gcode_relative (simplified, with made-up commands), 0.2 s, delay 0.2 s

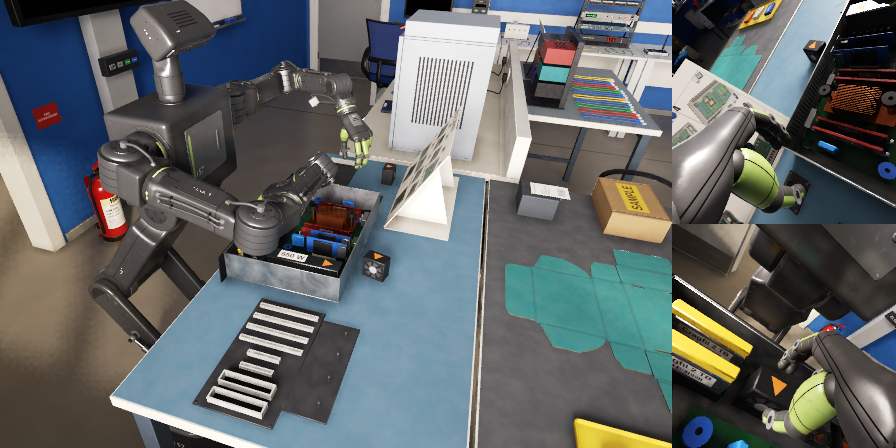R 253 41 73, -15 -2 -99, -99 1 15, 51, tips 15 12 124, 21 78 126, 7 78 125, -10 40 59, -22 40 54. L 401 301 166, -2 1 -100, -80 60 2, 52, tips 15 -13 125, 24 -80 125, 7 -80 125, -10 -40 66, -22 -39 60. Base. Camera 704 -882 745, -23 80 -56, 95 30 3

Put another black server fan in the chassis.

T1 G91 G1 X8.0 Y-36.1 Z13.0 A0.0 B-0.9 C-13.1 S47.0
T1 M100 (thumb) 0.3 0.9 -0.3
T1 M100 (ring) 0.1 -0.2 1.5
T2 G91 G1 X21.4 Y-40.3 Z-10.0 A0.0 B0.2 C-8.9 S51.5
